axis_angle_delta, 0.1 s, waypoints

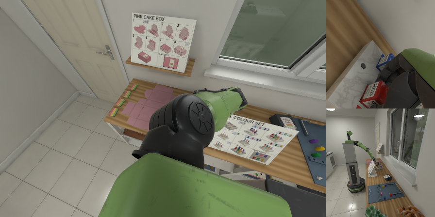R -125 -660 809, -29 -3 -96, 6 -100 1, 31, tips 14 24 124, 23 70 125, 6 70 125, -10 43 55. Base. Head -72 56. Camera 72 -68 1603, 17 -53 -83, -95 -31 0

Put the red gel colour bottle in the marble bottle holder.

position: 0.1 0.1 0.7; rotation: -0.75 0.65 0.13 0.4; gripper: 1.5; thumb: 0.2 2.2 -0.6; index: 0.0 -0.8 -0.2; middle: 0.0 -0.8 -0.3; ring: 0.0 -0.2 0.7
base: 0.1 0.0 0.0
head: 0.4 0.0
